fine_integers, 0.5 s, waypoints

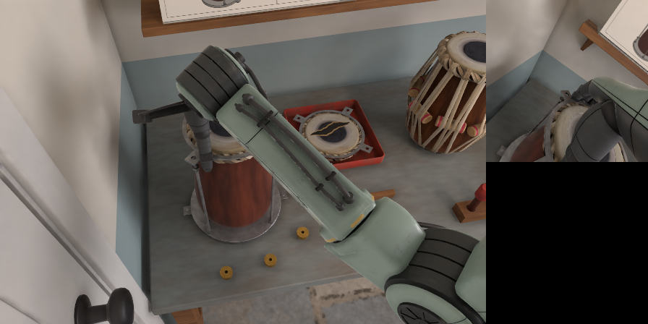R 515 428 266, 4 3 -100, 99 15 5, 115, tips 21 -23 141, 26 128 146, 6 137 146, -16 142 137. Base. Camera 32 329 795, 61 4 -79, 2 -100 -3
51498,42796,26598,20397,23717,853,11520,2112,-2316,14120,2618,12815,14631,567,13706,14560,-1567,14201,13676,0,0,0

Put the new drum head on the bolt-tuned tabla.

51476,42762,26392,20439,23709,798,11442,1932,-3778,13059,2742,14875,13120,450,15005,13161,-1640,15306,12564,11,0,-4
